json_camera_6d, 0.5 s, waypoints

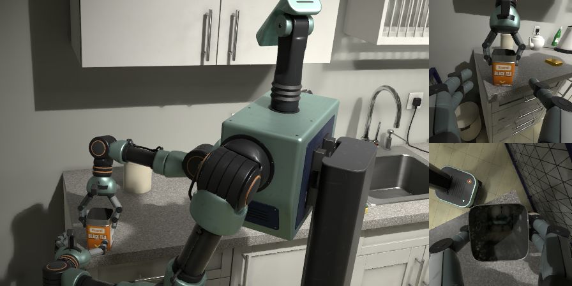R -354 245 1628, -8 99 11, -100 -8 2, 67, tips 0 -44 145, 12 40 146, -12 40 147. L -368 279 1496, 4 -21 98, 100 9 -2, 98, tips 0 58 146, 12 -57 147, -12 -57 146. Camera 950, 7 -92 -38
{"right": {"position": [-0.354, 0.245, 1.628], "rotation": [-0.031, 0.103, -0.994, -0.996, -0.082, 0.023], "gripper": 0.067, "thumb": [0.000, -0.044, 0.145], "index": [0.012, 0.040, 0.146], "middle": [-0.012, 0.040, 0.147]}, "left": {"position": [-0.368, 0.279, 1.496], "rotation": [0.081, -0.974, -0.210, 0.996, 0.088, -0.024], "gripper": 0.098, "thumb": [0.000, 0.058, 0.146], "index": [0.012, -0.057, 0.147], "middle": [-0.012, -0.057, 0.146]}}

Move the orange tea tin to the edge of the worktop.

{"right": {"position": [-0.354, 0.246, 1.628], "rotation": [-0.032, 0.103, -0.994, -0.996, -0.081, 0.023], "gripper": 0.073, "thumb": [0.000, -0.048, 0.145], "index": [0.012, 0.043, 0.146], "middle": [-0.012, 0.043, 0.146]}, "left": {"position": [-0.368, 0.279, 1.497], "rotation": [0.075, -0.975, -0.211, 0.996, 0.082, -0.025], "gripper": 0.098, "thumb": [0.000, 0.058, 0.146], "index": [0.012, -0.057, 0.146], "middle": [-0.012, -0.057, 0.146]}}
